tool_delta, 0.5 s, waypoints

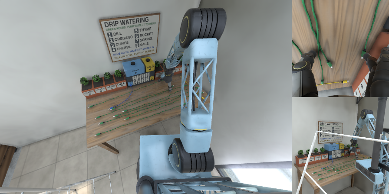R 219 767 743, 11 97 22, -40 -16 90, 148, tips 0 -87 176, 30 120 161, 0 84 178, -30 119 162. Base. Head -2 54. Camera 1606, 0 80 59, 100 0 0

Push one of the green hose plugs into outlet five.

R499502502500500500501t500500500i500527467m500501500r500528466 B500500501
